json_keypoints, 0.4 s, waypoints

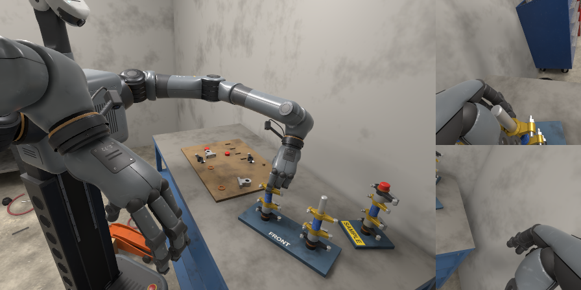R 548 -258 331, 0 0 -100, 100 0 0, 96, tips 17 -13 122, 29 106 123, 6 107 125, -18 107 121. L 640 191 144, -18 1 -98, -17 99 4, 11, tips 17 -28 123, 25 -66 125, 6 -45 63, -14 -43 57. Base. Camera 743 -440 586, -38 81 -44, 90 44 3
{"right": {"points": [548.3, -258.4, 451.2, 490.3, -258.4, 331.2, 606.3, -258.3, 331.2], "thumb": [16.8, -12.7, 121.9], "index": [29.1, 106.0, 123.5], "middle": [5.6, 107.0, 124.6], "ring": [-18.0, 106.8, 121.1]}, "left": {"points": [661.6, 190.7, 262.5, 637.8, 206.7, 145.0, 643.0, 176.1, 143.9], "thumb": [16.6, -27.9, 123.0], "index": [25.3, -66.2, 124.8], "middle": [5.6, -44.7, 63.3], "ring": [-13.6, -43.1, 56.8]}, "base": [0.0, 0.0, 0.000]}

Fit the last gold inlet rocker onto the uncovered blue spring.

{"right": {"points": [548.4, -257.8, 451.4, 490.4, -257.9, 331.5, 606.4, -257.8, 331.4]}, "left": {"points": [660.7, 190.5, 274.8, 636.2, 210.7, 157.4, 642.8, 171.9, 156.0], "thumb": [16.5, -21.0, 123.0], "index": [25.4, -72.4, 125.0], "middle": [5.6, -44.7, 65.3], "ring": [-13.6, -42.1, 57.8]}}
